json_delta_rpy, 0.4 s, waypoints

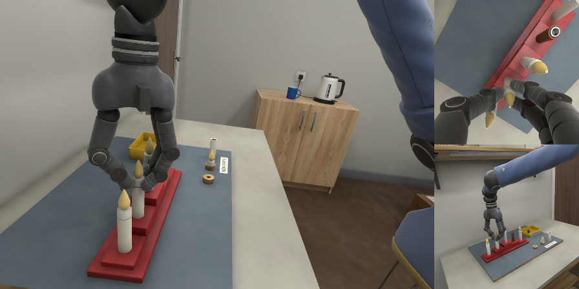R 839 49 977, 0 1 -100, -88 -48 0, 7, tips 0 -15 176, 15 15 178, -15 14 178. Camera 738 411 1198, -5 -92 -38, -99 1 12

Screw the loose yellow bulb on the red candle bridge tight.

{"arm": {"position": {"x": 0.6, "y": -3.7, "z": 0.6}, "rotation": {"roll": -0.5, "pitch": 0.3, "yaw": -51.7}, "grip": 0.00, "thumb": {"thumb_x": 0.0, "thumb_y": 10.0, "thumb_z": -4.3}, "index": {"index_x": 0.0, "index_y": -7.2, "index_z": -2.6}, "middle": {"middle_x": 0.0, "middle_y": -8.4, "middle_z": -3.0}}}
